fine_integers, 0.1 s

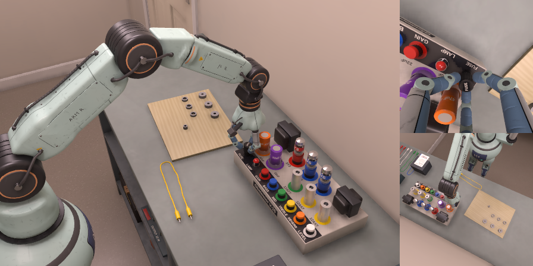R 605 -3 91, -1 -1 -100, 6 100 -1, 25, tips 0 -20 146, 18 10 146, -19 10 147. Base. Camera 84 -777 951, 32 68 -66, 89 -46 -4
60481,-287,9055,-941,-31291,136,2524,0,-1969,14634,1785,1047,14641,-1877,1047,14705,0,0,0

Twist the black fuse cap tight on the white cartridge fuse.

60581,-264,9055,4915,-30935,166,2705,0,-2008,14624,1871,1109,14637,-1918,1109,14691,0,3,1
